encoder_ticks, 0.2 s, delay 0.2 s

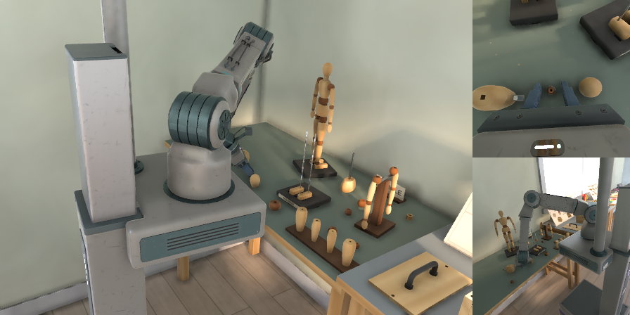R joints -42 68 25 102 80 -58 -23, 415 388 18, 60 -16 -78, -26 -96 -1, 40. Torso joints 581. Base. Camera -261 -812 703, 41 81 -41, 90 -44 4
1571,2823,2337,3214,2963,1390,1789,40,581,0,0,2048

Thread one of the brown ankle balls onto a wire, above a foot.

1570,2824,2336,3211,2965,1390,1784,40,581,0,0,2048
